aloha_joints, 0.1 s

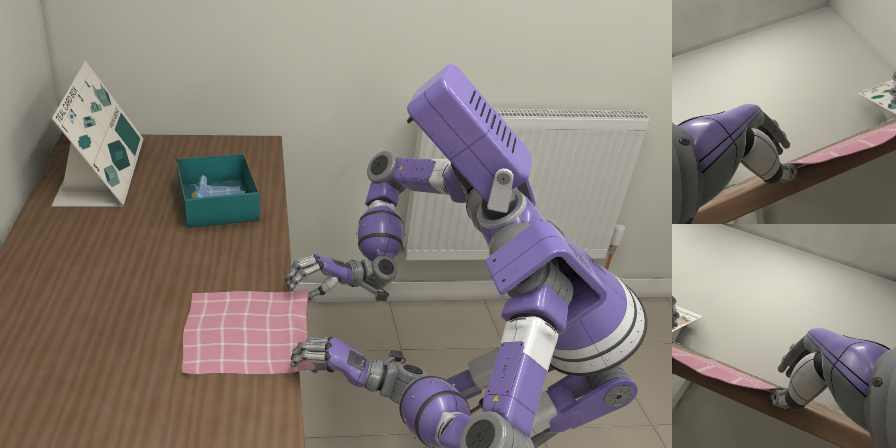R joints 99 55 -115 124 -63 -76 129, 521 -111 24, 84 32 -44, 47 0 88, 29, tips 15 23 124, 21 67 125, 4 67 125, -13 68 122. L joints 79 59 -92 125 -66 -66 124, 519 119 24, 84 -31 -45, -47 -1 -88, 26, tips 15 -25 125, 21 -67 126, 4 -65 126, -12 -66 122. Torso joints 276. Base. Camera 608 1202 1051, -11 -84 -54, -99 9 6
[1.372, 1.024, -1.598, 2.180, -1.156, -1.145, 2.164, 0.27, 0.015, -0.025, 0.125, 0.021, -0.067, 0.126, 0.004, -0.065, 0.126, -0.012, -0.066, 0.122, 1.728, 0.959, -2.013, 2.173, -1.092, -1.328, 2.250, 0.30, 0.015, 0.023, 0.124, 0.021, 0.067, 0.125, 0.004, 0.067, 0.125, -0.013, 0.068, 0.122, 0.276, 0.000, 0.000, 0.000]

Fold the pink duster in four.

[1.369, 1.023, -1.599, 2.177, -1.160, -1.146, 2.167, 0.17, 0.015, -0.030, 0.125, 0.021, -0.061, 0.126, 0.004, -0.059, 0.126, -0.012, -0.060, 0.121, 1.719, 0.954, -2.011, 2.171, -1.092, -1.340, 2.245, 0.22, 0.015, 0.027, 0.124, 0.021, 0.062, 0.125, 0.004, 0.062, 0.125, -0.013, 0.063, 0.122, 0.276, 0.000, 0.000, 0.000]
